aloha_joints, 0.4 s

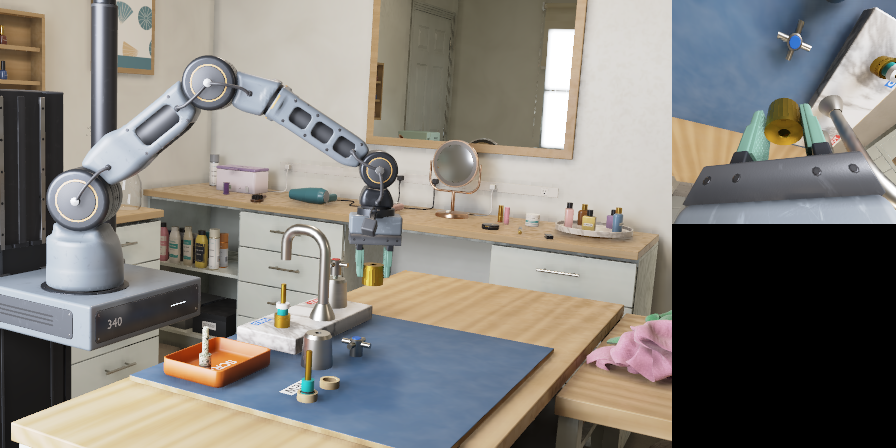R joints -30 39 81 -1 59 -90, 526 265 158, 1 0 -100, -86 -51 -1, 38. Torso joints 524. Base. Camera 1169 -1075 470, -47 87 -15, 87 48 5
[-0.519, 0.689, 1.415, -0.011, 1.030, -1.579, 0.41, 0.524, 0.000, 0.000, 0.000]

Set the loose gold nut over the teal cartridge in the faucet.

[-0.533, 0.564, 1.557, -0.005, 1.018, -1.870, 0.00, 0.524, 0.000, 0.000, 0.000]
